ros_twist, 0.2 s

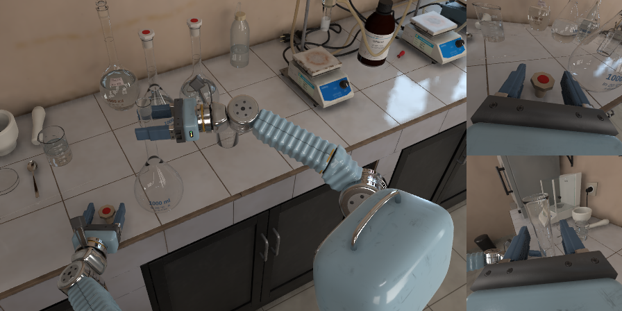R 574 156 273, 40 92 -5, 92 -40 0, 56. L 570 285 45, 86 -47 -18, -48 -88 0, 66. Camera -173 334 939, 61 -33 -72, -48 -88 0

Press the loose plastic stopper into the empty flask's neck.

right_twist: {linear: {x: 0.002, y: 0.002, z: 0.001}, angular: {x: 0.00, y: 0.00, z: 0.00}}
right_gripper: {position: 0.016}
left_twist: {linear: {x: 0.000, y: 0.000, z: 0.000}, angular: {x: 0.00, y: 0.00, z: 0.00}}
left_gripper: {position: 0.026}
